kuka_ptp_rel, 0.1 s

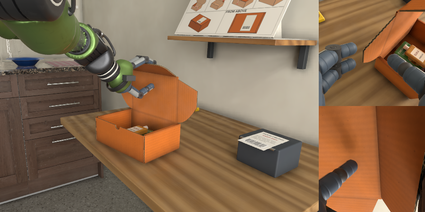R joints -45 -11 92 -38 -54 60, 508 -14 1010, 99 -1 -11, 11 1 99, 39, tips 0 -28 145, 12 28 147, -12 28 147. L joints 21 3 82 60 -111 6, 510 177 1000, 53 -64 -56, -77 -64 0, 40, tips 0 29 145, 12 -28 147, -12 -28 146. Torso joints 828. Base. Camera -58 -572 1135, 71 65 -26, 68 -73 3

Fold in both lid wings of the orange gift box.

R: PTP_REL {A1 0.51, A2 0.13, A3 2.00, A4 2.88, A5 -3.22, A6 -2.76}
R: GRIP(40.1)
R: SET_index({index_x 0.0, index_y -1.9, index_z 0.2})
R: SET_middle({middle_x 0.0, middle_y -1.0, middle_z -0.8})
L: PTP_REL {A1 -0.01, A2 0.03, A3 -0.06, A4 -0.01, A5 0.01, A6 -0.01}
